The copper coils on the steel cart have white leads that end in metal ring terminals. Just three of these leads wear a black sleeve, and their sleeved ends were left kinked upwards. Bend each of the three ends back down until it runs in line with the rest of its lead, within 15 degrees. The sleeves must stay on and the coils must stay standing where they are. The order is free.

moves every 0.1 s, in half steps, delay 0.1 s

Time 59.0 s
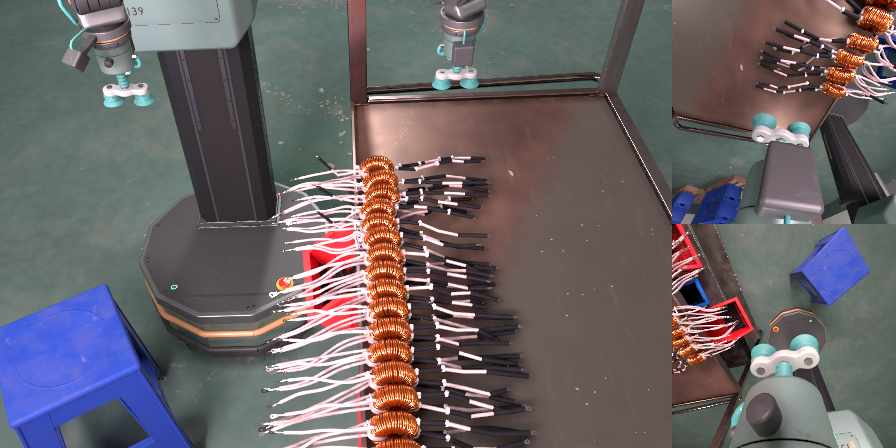C544 R413639464499600500400499501040e367543514 L545655491499600500400499501040e492547508

hold
R500498500
R500492500e500492500 Le504496496
R500484500e500482500 L500502500e508492491
R500476500e500474500 Le511488486
R499470501e500470500 Le514486483
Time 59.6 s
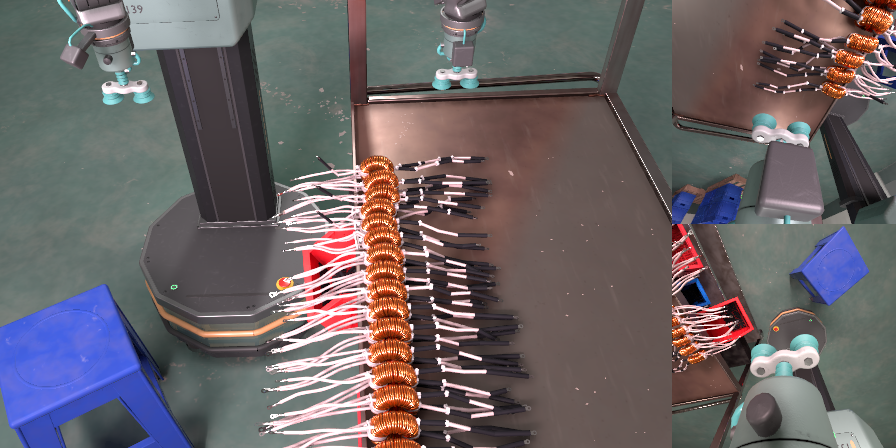C544 R413637464499600500400499501040e367541514 L545655491499600500400499501040e493546507

R499464501e500464500 Le515484481
R500462500e500460500 Le518482481
R500460500e501460499 Le519482480
R500460500e500460497 Le518484481
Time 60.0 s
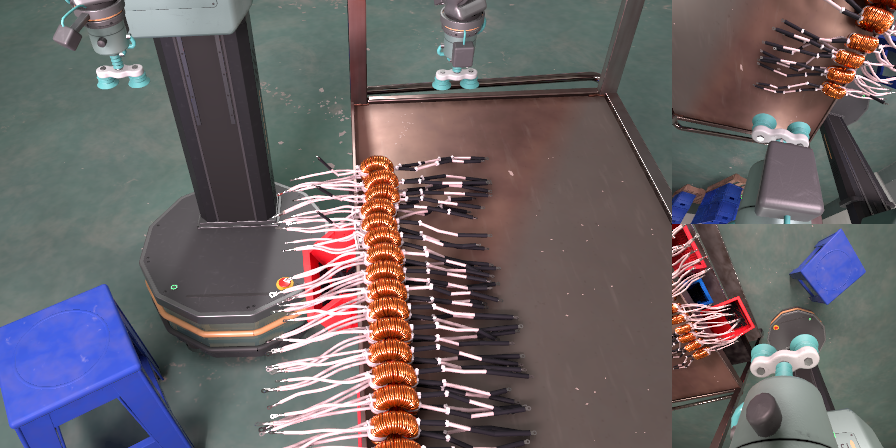C544 R412629464499600500400499501040e367534514 L545655491499600500400499501040e496543503

R500462500e499462499 Le516484483
R500468500e500466500 Le514486485
R500472500e500472500 L500498500e511490488
R499480501e500480500 Le507492490
